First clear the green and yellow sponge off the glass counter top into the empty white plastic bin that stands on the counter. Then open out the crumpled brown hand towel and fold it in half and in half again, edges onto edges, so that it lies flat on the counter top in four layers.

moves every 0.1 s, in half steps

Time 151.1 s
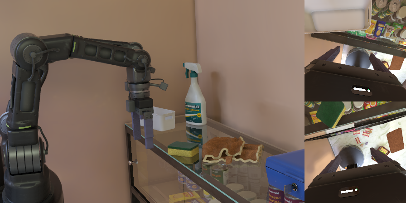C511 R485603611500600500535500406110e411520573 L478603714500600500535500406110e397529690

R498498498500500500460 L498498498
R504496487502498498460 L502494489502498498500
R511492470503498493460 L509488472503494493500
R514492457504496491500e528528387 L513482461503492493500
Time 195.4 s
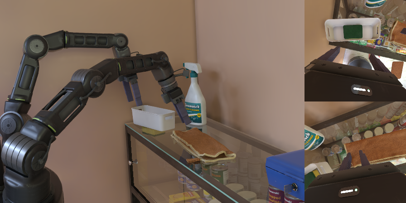C511 R526609692536593509526500403030e442553625 L475593731518598506535500406110e383525695

R504536530
R504532520
R502518510
hold
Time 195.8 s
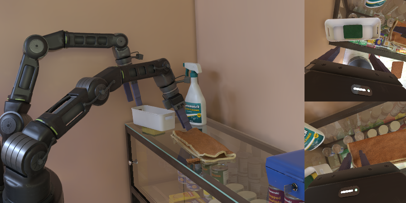C511 R527615697536593510526500403030e444560629 L474593731518598506535499406110e383525695

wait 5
L499498496
hold
hold
hold
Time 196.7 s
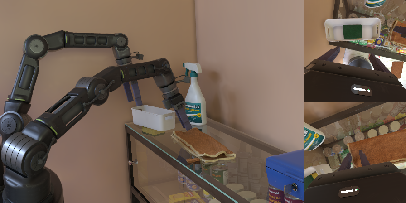C511 R527615697536593510526501403030e444560629 L475593731518598506535499406110e383525695

R499508496
R501524494
R500530492498500500500
R499524494
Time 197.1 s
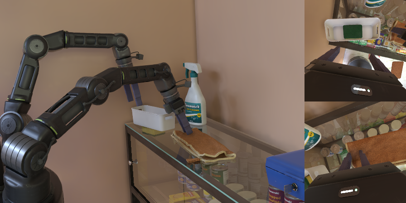C511 R528620696536593509526500403030e444560628 L475593731518598506535499406110e383525695

R497518496
hold
R499510496500500500496
hold
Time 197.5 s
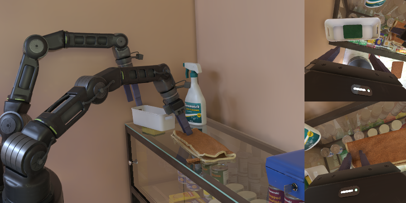C511 R528620696537592510526500403029e444559628 L474593730518598506535499406110e384525695

R497508496
R497506496498500502496
hold
hold
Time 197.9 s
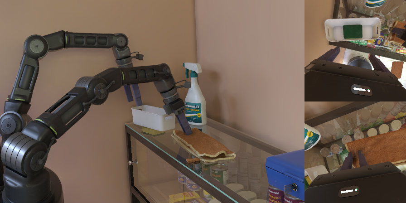C511 R528620696536593509526500403023e444560628 L475593731518598506535499406110e384525695

R497506496500500500496
hold
R497506496500500500496
hold
